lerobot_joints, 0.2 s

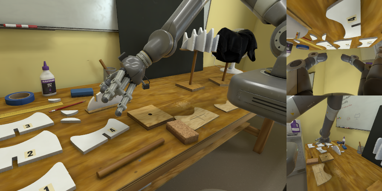R joints 22 51 58 130 -2 -16 -140, 468 399 130, 23 74 -63, -95 31 2, 38, tips 0 -32 158, 30 125 157, 0 29 160, -30 125 156. Torso joints 730. Camera -52 648 359, 71 -59 -37, -62 -78 6
{"j1.pos": 21.7, "j2.pos": 51.4, "j3.pos": 57.8, "j4.pos": 130.4, "j5.pos": -1.7, "j6.pos": -16.3, "j7.pos": -139.8, "grip.pos": 25, "thumb_x.pos": 0.0, "thumb_y.pos": -32.0, "thumb_z.pos": 158.3, "index_x.pos": 30.3, "index_y.pos": 124.6, "index_z.pos": 156.9, "middle_x.pos": 0.0, "middle_y.pos": 29.5, "middle_z.pos": 159.9, "ring_x.pos": -30.3, "ring_y.pos": 124.8, "ring_z.pos": 156.5, "t1.pos": 729.9}

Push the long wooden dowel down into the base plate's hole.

{"j1.pos": 12.8, "j2.pos": 45.3, "j3.pos": 53.5, "j4.pos": 130.6, "j5.pos": -1.2, "j6.pos": -7.5, "j7.pos": -139.6, "grip.pos": 25, "thumb_x.pos": 0.0, "thumb_y.pos": -32.2, "thumb_z.pos": 158.4, "index_x.pos": 30.3, "index_y.pos": 124.7, "index_z.pos": 156.6, "middle_x.pos": 0.0, "middle_y.pos": 30.0, "middle_z.pos": 160.5, "ring_x.pos": -30.3, "ring_y.pos": 124.5, "ring_z.pos": 156.4, "t1.pos": 730.0}
